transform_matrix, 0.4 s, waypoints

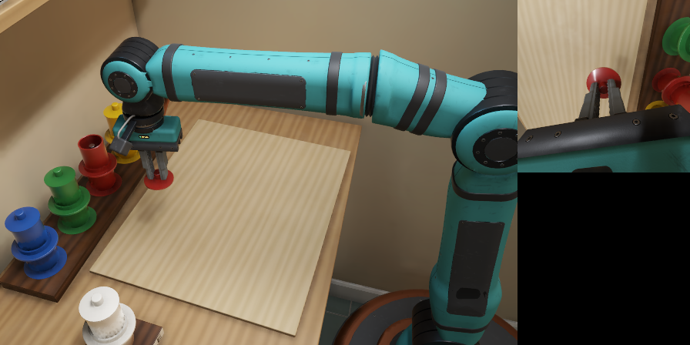R 653 231 156, -1 0 -100, 87 50 -1, 14. Camera 125 653 768, 41 -60 -69, -83 -56 0
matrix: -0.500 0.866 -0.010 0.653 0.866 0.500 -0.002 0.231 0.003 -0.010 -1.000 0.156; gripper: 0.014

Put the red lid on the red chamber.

matrix: -0.500 0.866 -0.006 0.789 0.866 0.500 -0.002 0.237 0.002 -0.006 -1.000 0.193; gripper: 0.009
